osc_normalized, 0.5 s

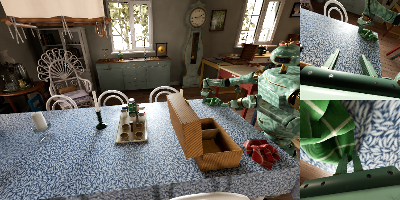R 551 -279 13, 1 0 -100, 45 89 0, 16. L 479 113 196, 34 -78 -53, -92 -39 -1, 60. Base. Camera 857 1073 683, 16 -88 -44, -99 -17 -3

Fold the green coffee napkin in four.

[-0.001, 0.002, 0.003, -0.004, -0.002, 0.000, 0.84, 0.000, 0.000, 0.000, 0.000, 0.000, 0.000, -0.09, 0.000, 0.000, 0.000]
